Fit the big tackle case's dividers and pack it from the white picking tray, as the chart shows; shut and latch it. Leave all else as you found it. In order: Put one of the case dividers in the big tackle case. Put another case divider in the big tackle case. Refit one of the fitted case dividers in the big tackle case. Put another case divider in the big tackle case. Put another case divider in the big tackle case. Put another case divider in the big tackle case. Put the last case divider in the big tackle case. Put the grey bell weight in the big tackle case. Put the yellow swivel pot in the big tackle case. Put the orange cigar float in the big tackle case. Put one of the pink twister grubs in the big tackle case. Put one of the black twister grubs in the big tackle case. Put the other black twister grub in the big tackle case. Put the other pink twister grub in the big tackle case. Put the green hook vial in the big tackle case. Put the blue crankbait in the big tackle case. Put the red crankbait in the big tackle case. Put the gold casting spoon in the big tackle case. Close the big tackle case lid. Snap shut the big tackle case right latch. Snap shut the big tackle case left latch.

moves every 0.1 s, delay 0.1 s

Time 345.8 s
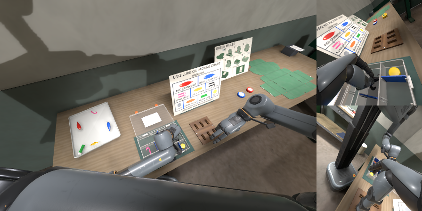C553 R584640307495600495409493460096t517487622i529605624m506607625r487540566e628554250 L527672316506600504444506417000t517463624i524446625m506456574r487460565e437620244 E506554

Lr500500501
hold
hold
hold
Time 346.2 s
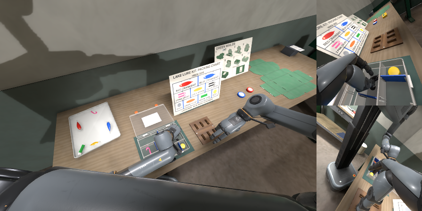C553 R584640307495600495409493460096t517487622i529605624m506607625r487540566e628554250 L527672316506600504444507417003t517468624i525440625m506456575r487460566e437620244 E506554

hold
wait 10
L500499500
L500494500
L499487500
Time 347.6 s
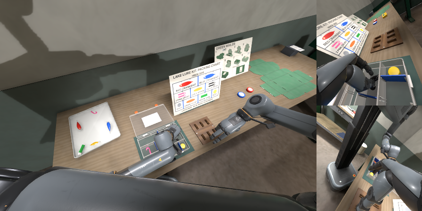C553 R584640307495600495409493460096t517487622i529605624m506607625r487540566e628554250 L527672316506600504444507417003t517468624i525440625m506456575r487460567e437620244 E506554

L497477500
L493469502
L480468506
L465472510500499500500t500502500i500498500e473495502
